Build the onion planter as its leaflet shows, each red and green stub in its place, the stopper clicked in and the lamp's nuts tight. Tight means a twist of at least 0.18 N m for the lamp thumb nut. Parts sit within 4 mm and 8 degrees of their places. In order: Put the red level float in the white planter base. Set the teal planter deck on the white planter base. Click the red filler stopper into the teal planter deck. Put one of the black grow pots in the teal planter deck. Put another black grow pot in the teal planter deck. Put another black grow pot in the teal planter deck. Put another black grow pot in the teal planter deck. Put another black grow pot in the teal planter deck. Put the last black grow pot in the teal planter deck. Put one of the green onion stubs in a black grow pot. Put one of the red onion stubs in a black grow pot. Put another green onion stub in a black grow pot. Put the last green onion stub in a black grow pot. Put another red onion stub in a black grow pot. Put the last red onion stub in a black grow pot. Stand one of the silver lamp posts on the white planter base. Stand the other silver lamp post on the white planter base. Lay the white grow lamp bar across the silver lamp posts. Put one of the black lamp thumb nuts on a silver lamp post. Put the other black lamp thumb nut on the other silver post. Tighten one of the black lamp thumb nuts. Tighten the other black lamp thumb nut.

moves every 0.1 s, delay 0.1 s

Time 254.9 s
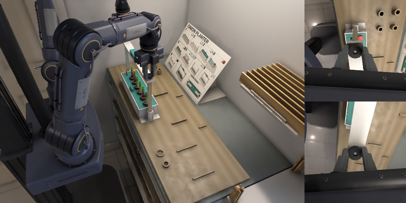C543 R495643444500600500585500553027e452568380 L462643525500600500599500512027e392569493

R499499498499554500500 L499500499500553500500
R499499498500554500500e489499509 L499500499500553500500
R499499498500554500500 L499499499500553500500
R499499499499554500500 L499499499500554500500
R499499499499555500500 L499499499501554500500
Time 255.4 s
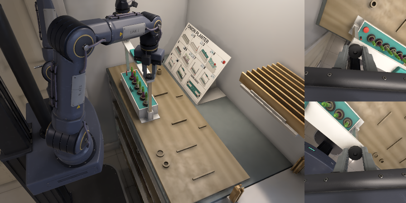C543 R495643444500600500591500459027e447567384 L462643525500600500567500426027e391569494

R499499499500555500500 L499499499501554500500
R499499498500555500500 L499499499500554500500
R499499498500554500500 L500499499500554500500
R499499499499554500500e487501514 L500500499500554500500
R499500499499555500500 L499500499501554500500
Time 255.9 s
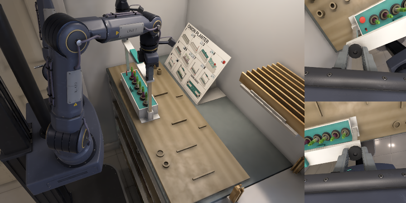C543 R495643444500600500516500401027e442567388 L462643525500600500476500403027e391570495

R499500499499554500500 L499500499500553500500
R499500498500555500500 L499500499500555500500
R499499498500555500500 L499499499500555500500
R499499498499555500500e485504519 L499499499500554500500
R499499499499554500500 L499499499500553500500
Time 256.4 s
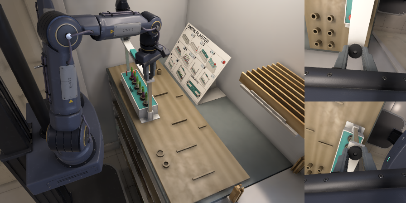C543 R495643444500600501426500433027e436567394 L462643525500600500406500466027e391570496

R499499499499555500500 L499499499500555500500
R499500498500554500500 L499499498500553500500
R499500498500554500500 L499500498500553500500
R499499498500543500500 L499499499500542500500
R499499499500522501500 L499499499500522500500
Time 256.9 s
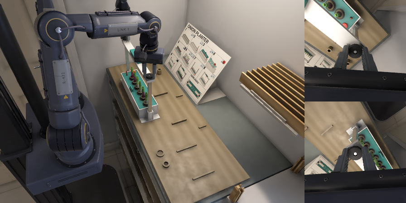C543 R495643444500600501403500524027e428570404 L462643525500600500418500558027e390570497

hold
hold
hold
R499499499500500500514 L499499499501500500514
hold
hold
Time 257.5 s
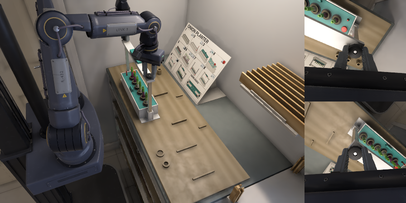C543 R495643444500600500410500543027e427571406 L462643525500600500431500572027e390570497

hold
R499499498
L500499498500500500500
R499500498500488500500 L500500498500488500500
R499500499500467500500 L500500498500467500500
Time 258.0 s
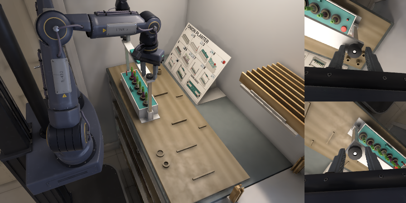C543 R495643444500600500410500543041e427571406 L462643525500600500431500572041e390570497

R500499498500452500500e512494486 L499499499500452500500
R500499498500446500500 L499499498500446500500
R499499499500447500500 L499499499500446500500
R499499499500445500500 L500499498500444500500
R500499498500446500500 L500499499501446500500
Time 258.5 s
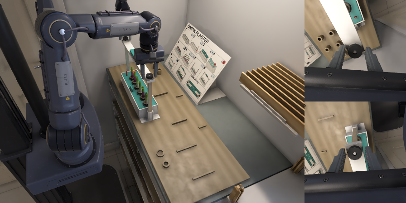C543 R495643444500600500406500465041e433568399 L462643525500600500400500501041e390570496

R500500498500446500500 L500499498501446500500
R499500499500446500500 L499499499500445500500
R499499499500446500500 L499499499500446500500
R499499499500447500500 L499499499500446500500
R499499499500446501500e510500492 L499499498500446500500
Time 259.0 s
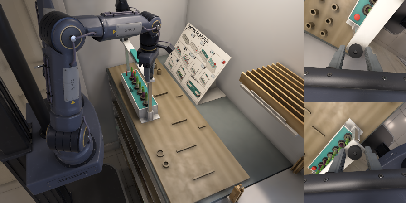C543 R495643444500600500477500403041e440567390 L462643525500600500444500417041e391570495

R499500498500446501500 L499499498500445500500
R499499498500446500500 L499499499500446500500
R499499499500447500500 L499499499500446500500
R499499499500446500500 L499499499500445500500
R500500499500447500500 L499499499500446500500
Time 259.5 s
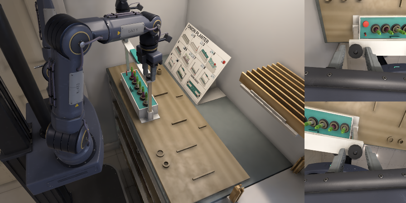C543 R495643444500600499568500427041e446567385 L462643525500600500538500408041e391569495

R500500499500445500500 L499499499500445500500
R499500499500445500500e507501495 L500499498500445500500
R499499499501445500500 L500500499500445500500
R499499499501446500500 L499500499500446500500
R500499498500447500500 L499499499500446500500
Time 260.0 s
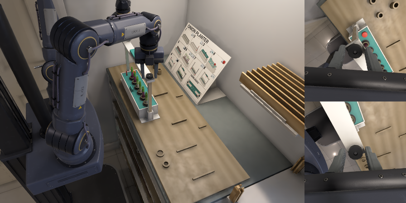C543 R495643444500600500599500516041e450567381 L462643525500600500598500481041e392569494

R499500499500445500500 L499499498500445500500
R499499499500446500500 L499499499501446500500
R499499499500446500500 L499499499501446500500
R499499499500447500500e505502497 L499499499500446500500
R499500499500446500500 L500499499500445499500
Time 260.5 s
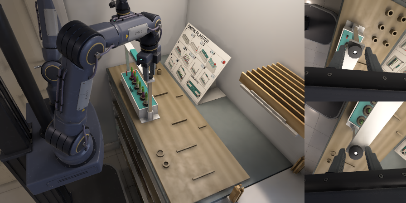C543 R495643444500600500542500591041e455568378 L462643525499600500571500571041e392569493

R499499499500446500500 L499499499500446500500
R500499499500458500500 L499499498500458500500
R500499499501479500500 L499499498500479500500
R499500499501494500500 L499499499
hold
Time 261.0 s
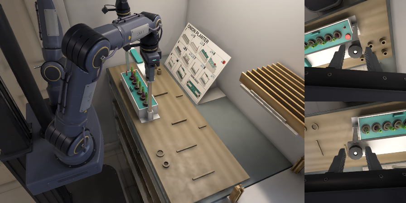C543 R495643444500600500466500594041e457569376 L462643525500600500500500600041e393569492

R499500499500500500460 L499500499500500500460
hold
R499499499
hold
hold
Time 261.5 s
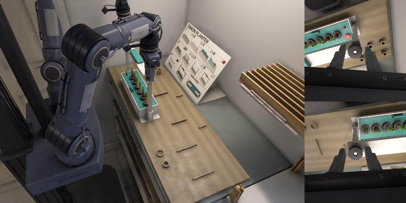C543 R495643444500600500465500594034e457569376 L462643525500600499500501600033e393569492

hold
R499499499500512500500 L500499499501512500500
R499499499500533500500 L500499499501533500500
R499500499500549500500 L499499499500549500500
R499500499500554500500 L499499500500554499500
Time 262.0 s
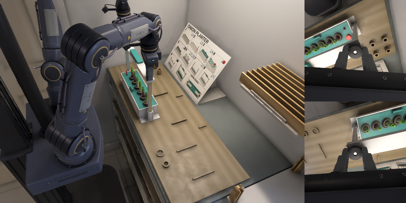C543 R495643444500600500485500599027e457569376 L462643525500600500520500598027e393569492

R499499499500553500500e491497507 L499499499500553499500
R499499498500554500500 L499499499500554500500
R499499498500554500500 L499499499500555500500
R500499498500554500500 L499499499500554500500
R500500499499554500500 L499499499500555500500
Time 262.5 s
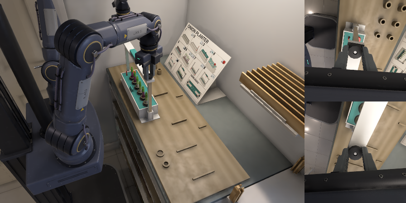C543 R495643444500600501574499568027e452568379 L462643525500600500592500538027e392569493

R499500499499553500500 L499499499500554500500
R499500499499553500500e490499509 L499499499500554500500
R499500498500554500500 L499499499500554500500
R499500498500554500500 L499499499500554500500
R499500498499554500500 L499499499500554500500
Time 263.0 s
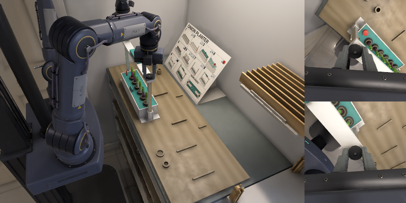C543 R495643444500600500597500476027e448567383 L462643525500600500582500443027e391569494

R499500498499554500500 L499499499500554500500
R499500499500554500500e489499512 L499499499500554500500
R499500499500553500500 L499499499500554500500
R499500499500554500500 L499499498500556500500
R499500499500554500500 L499499498501555500500
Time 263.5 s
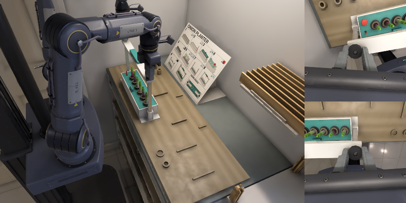C543 R495643444500600500534500406027e443567387 L462643525501600500499500400027e391570495

R499500498500554500500 L499499499501554500500
R499500498500554500500 L499499499500554501500
R499500499500554500500e486503516 L499499499500555501500
R499500499499553500500 L499499499501554500500
R499500499499554500500 L499499499501555500500
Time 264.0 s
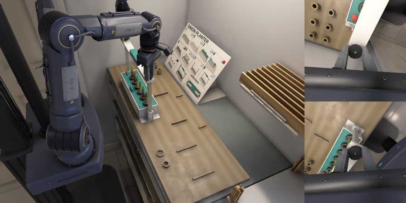C543 R495643444500600500442500419027e437567393 L462643525500600499416500446027e390570496

R499500498500555500500 L499499499501555500500
R499500498500554500500 L499499499501554500500
R499500499500555500500 L499499499501555500500
R499500499500554500500e485509523 L499499499501555500500
R499499499500542500500 L500499499501543500500
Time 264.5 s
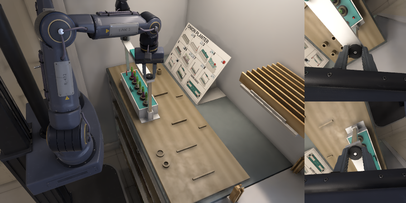C543 R495643444500600501400500504027e430569401 L462643525500600499409500540027e390570497

R499499499500522500500 L500499500500522500500
hold
L499499499501500500500
hold
hold
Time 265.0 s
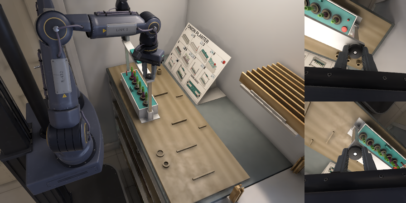C543 R495643444500600500409500541027e427571406 L462643525500600499431501572027e390571497

R499499498500500500514 L499499499501500500515
L499499499501500500514
hold
hold
hold
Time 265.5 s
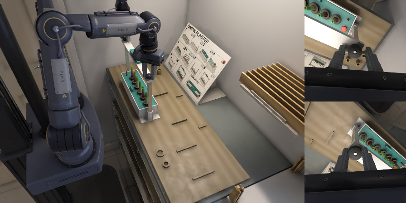C543 R495643444500600501409500541030e427571406 L462643525500600500431500572041e390571497

R500500499
R500500499500489500500 L500499498500488500500
R499500499500472500500 L500499498500468500500
R499499498500459500500 L500499498500452500500
R500499498500454500500 L499499499500446500500
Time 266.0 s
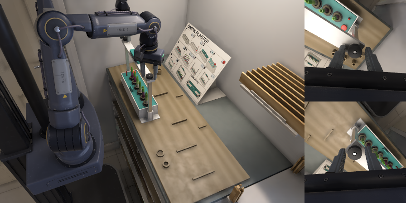C543 R495643444500600500403500524041e428571404 L462643525500600500417500557041e390571497

R500499498500453500500 L499499499500446500500
R499499499500454500500 L499499499500446500500
R499499499500454500500 L500499498500446500500
R500499499500454500500 L499499499500446500500
R500500498500454500500 L499499499500446500500
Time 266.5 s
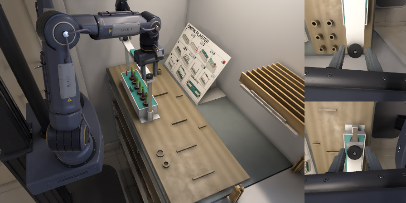C543 R495643444500600500417500444041e435568396 L462643525500600500407500463041e390570496

R499500498500453500500e510498491 L499499499500445500500
R499499498500454500500 L499499498500446500500
R499499499500454500500 L499499498500445500500
R499499499500453500500 L499499499500445500500
R499500499500453500500 L500499499500445500500
